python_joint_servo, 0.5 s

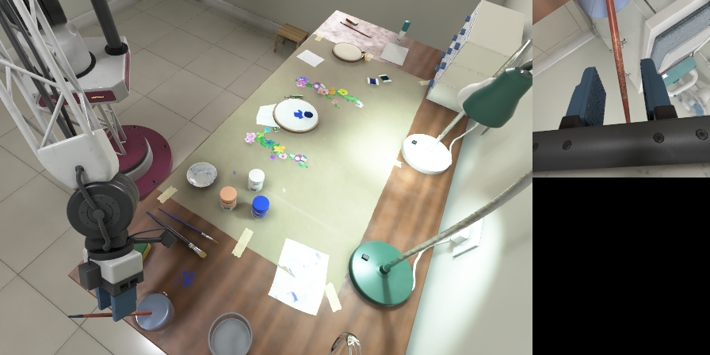R joints -19 25 23 89 -80 21 -38, 987 272 131, 68 -13 -72, 60 66 45, 38. Camera 1125 459 701, -51 21 -83, 23 97 9
arm.servo_j([-0.339, 0.431, 0.395, 1.553, -1.399, 0.358, -0.658])
arm.gripper.move(0.038)

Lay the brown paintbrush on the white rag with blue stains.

arm.servo_j([-0.332, 0.386, 0.357, 1.608, -1.330, 0.359, -0.737])
arm.gripper.move(0.060)
